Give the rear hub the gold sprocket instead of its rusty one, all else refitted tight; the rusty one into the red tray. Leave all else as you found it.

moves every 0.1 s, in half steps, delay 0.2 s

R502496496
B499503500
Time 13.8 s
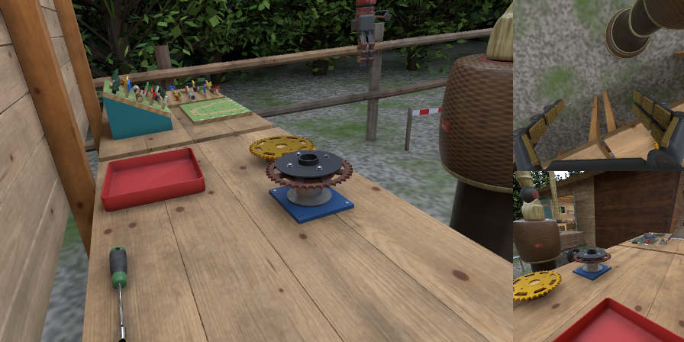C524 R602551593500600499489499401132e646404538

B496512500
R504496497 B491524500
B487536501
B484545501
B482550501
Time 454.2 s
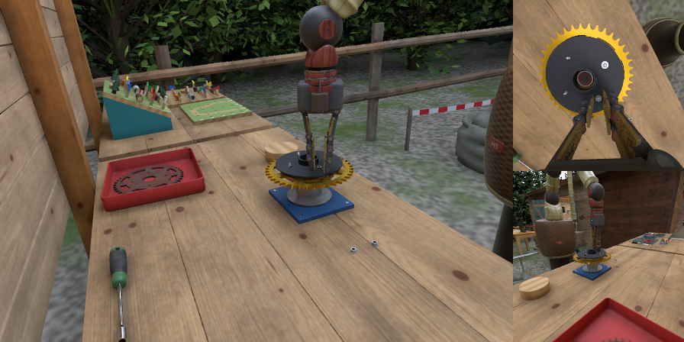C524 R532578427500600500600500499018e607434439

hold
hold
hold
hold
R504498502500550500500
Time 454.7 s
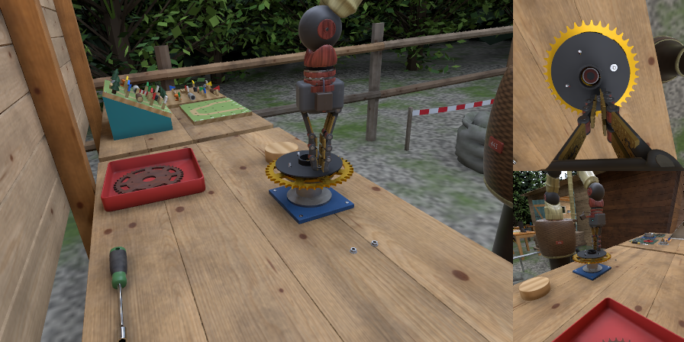C524 R532577427500600500600500505007e607434439

R503498504500600500500
R503498504498628499500
R503498504498628499500
R503498504498628499500
R504498502500630500500
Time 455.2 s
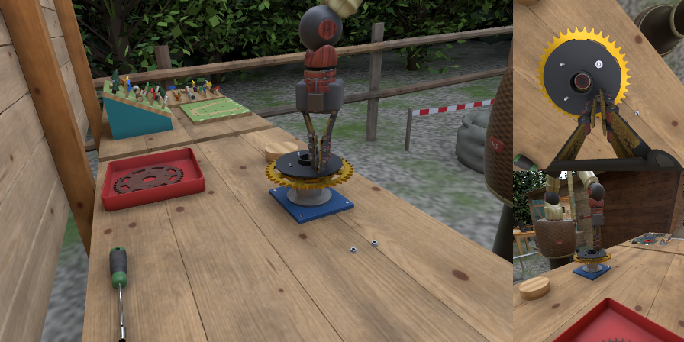C524 R532577427500600500583500444007e607434439

R504498502499630502500
R504498502499630502500
R504498502497628501500
R504498502497628501500
R504498502497628501500
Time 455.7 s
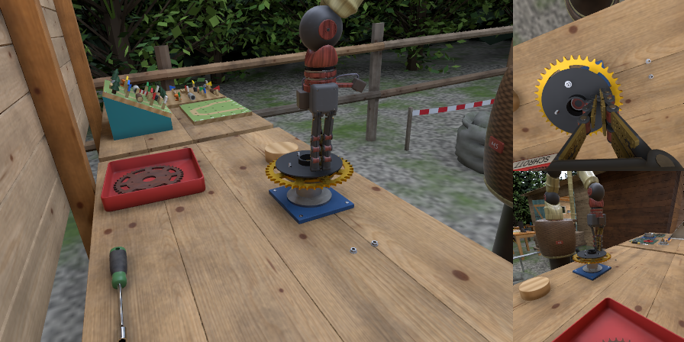C524 R532578427500600500486500401007e607434439

R504498502497630501500
R504498502498630499500
R502498501500622500512
R502496501500580500500
R502496501499534502500
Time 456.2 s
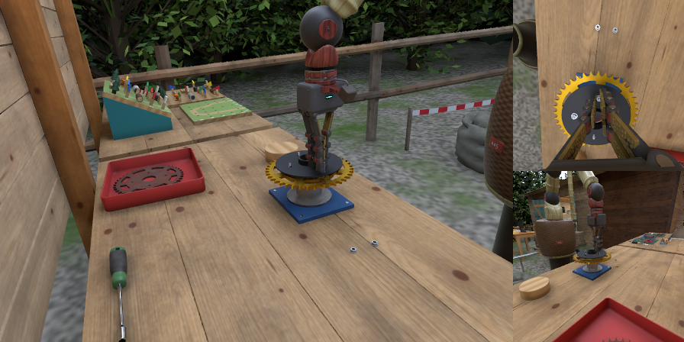C524 R532578427500600500405500468007e607434439

Re497518501
hold
hold
hold
hold
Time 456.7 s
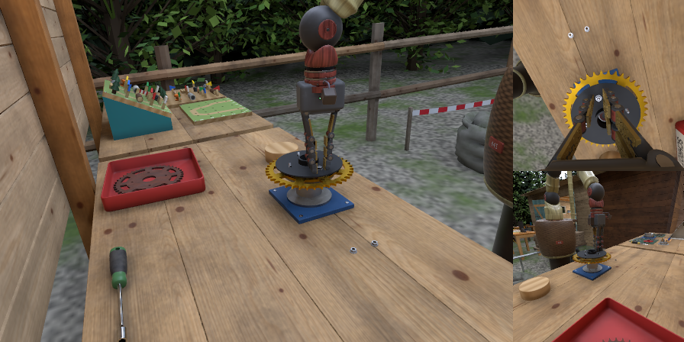C524 R532578427500600500400500493019e607434439

R501496503500494500500
R501496503500462500500
R501496503500426500500
R502498501500406500500
R502498501500402500488
R504496502502402501500
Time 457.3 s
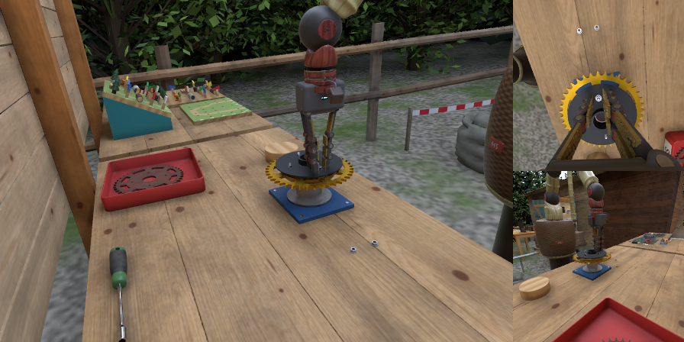C524 R532578427500600500408500461019e607435439

R503496504502408501481
R501496503500440500500
R501498503500474500500
hold
hold
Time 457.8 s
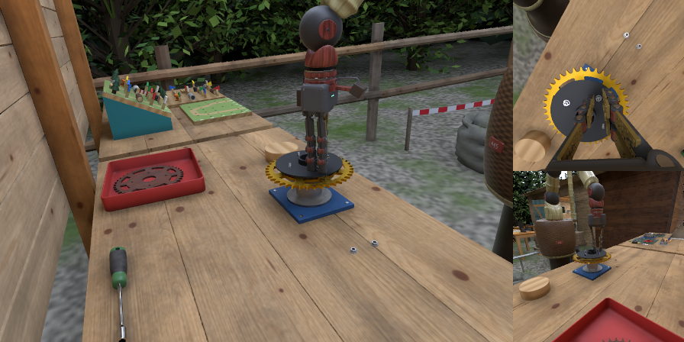C524 R532578427500600500454500411011e607435439

hold
hold
hold
R502520501
R501538503499508502500
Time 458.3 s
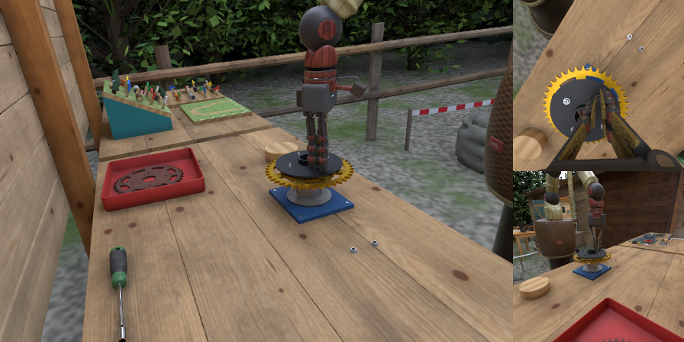C524 R532578427500600500455500411007e607435439

R501544503499538502500
R502544501498572499500
R502544501498592499500
R502544501498598499500
R502544501498600499500
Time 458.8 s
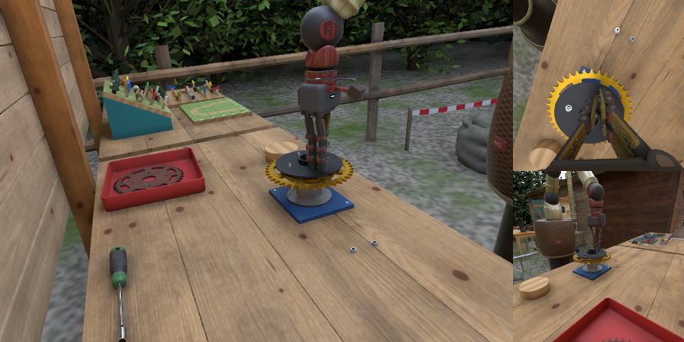C524 R532578427500600500424500434007e606437439

R502540501498594499500
R501520503500564500500
R503502504
R503498504
hold
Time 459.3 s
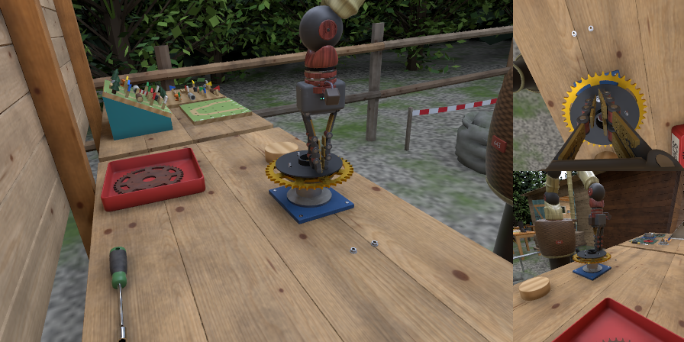C524 R532578426501600501401501489009e606436438

R502496505498502504500
hold
hold
R502496505500502500510
hold
